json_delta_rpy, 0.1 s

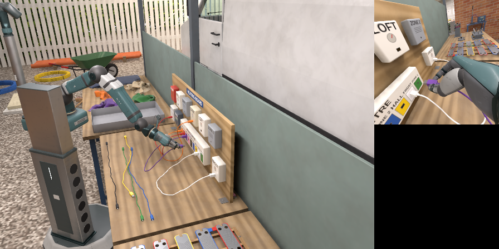R 73 -751 194, 54 -61 -59, -76 -65 -1, 3, tips 16 35 124, 16 61 125, 7 45 63. Base. Camera -1245 -1406 964, 83 38 -40, 40 -92 -4

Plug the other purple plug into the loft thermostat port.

{"arm": {"position": {"x": -1.5, "y": -14.0, "z": 17.1}, "rotation": {"roll": 0.0, "pitch": 0.3, "yaw": -0.2}, "grip": 0.00}}
